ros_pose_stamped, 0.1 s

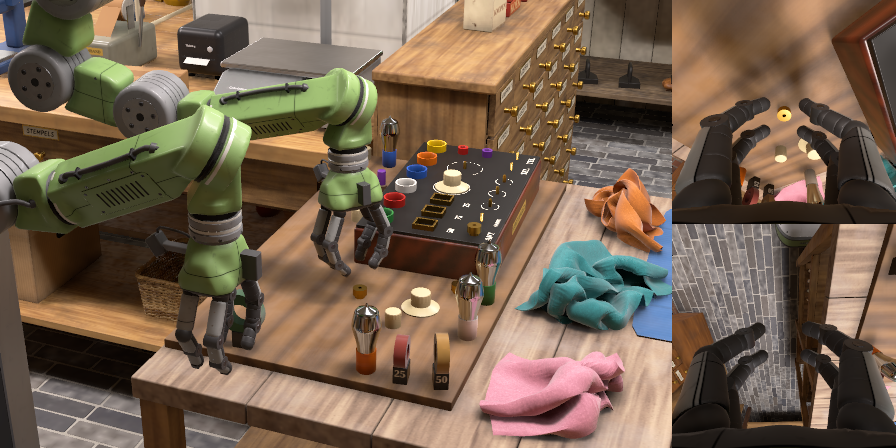R 503 -180 152, 0 0 -100, 0 100 0, 40, tips 18 -28 146, 18 28 146, -18 28 146, -18 -28 146. L 505 235 71, 8 -6 -100, 59 80 0, 31, tips 19 24 146, 18 -23 147, -18 -24 147, -18 24 147. Base. Camera 1036 -1121 821, -34 84 -43, 93 38 0
right_pose: {position: {x: 0.5027, y: -0.1800, z: 0.1520}, orientation: {x: 0.000, y: -1.000, z: 0.000, w: 0.001}}
right_gripper: {position: 0.0397}
right_thumb: {thumb_x: 0.0184, thumb_y: -0.0278, thumb_z: 0.1462}
right_index: {index_x: 0.0184, index_y: 0.0279, index_z: 0.1465}
right_middle: {middle_x: -0.0184, middle_y: 0.0282, middle_z: 0.1463}
right_ring: {ring_x: -0.0184, ring_y: -0.0282, ring_z: 0.1464}
left_pose: {position: {x: 0.5049, y: 0.2348, z: 0.0713}, orientation: {x: 0.312, y: 0.949, z: -0.015, w: 0.045}}
left_gripper: {position: 0.0311}
left_thumb: {thumb_x: 0.0187, thumb_y: 0.0237, thumb_z: 0.1463}
left_index: {index_x: 0.0184, index_y: -0.0234, index_z: 0.1467}
left_middle: {middle_x: -0.0184, middle_y: -0.0238, middle_z: 0.1468}
left_ring: {ring_x: -0.0184, ring_y: 0.0239, ring_z: 0.1469}
base: {forward: 0.0000, left: 0.0000, turn_left: 0.000}

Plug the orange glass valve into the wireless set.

right_pose: {position: {x: 0.5028, y: -0.1800, z: 0.1519}, orientation: {x: 0.000, y: -1.000, z: 0.000, w: 0.000}}
right_gripper: {position: 0.0401}
right_thumb: {thumb_x: 0.0184, thumb_y: -0.0281, thumb_z: 0.1463}
right_index: {index_x: 0.0184, index_y: 0.0282, index_z: 0.1465}
right_middle: {middle_x: -0.0184, middle_y: 0.0285, middle_z: 0.1465}
right_ring: {ring_x: -0.0184, ring_y: -0.0285, ring_z: 0.1465}
left_pose: {position: {x: 0.5066, y: 0.2315, z: 0.0744}, orientation: {x: 0.316, y: 0.948, z: -0.016, w: 0.044}}
left_gripper: {position: 0.0324}
left_thumb: {thumb_x: 0.0187, thumb_y: 0.0239, thumb_z: 0.1468}
left_index: {index_x: 0.0184, index_y: -0.0251, index_z: 0.1467}
left_middle: {middle_x: -0.0184, middle_y: -0.0244, middle_z: 0.1470}
left_ring: {ring_x: -0.0184, ring_y: 0.0245, ring_z: 0.1471}
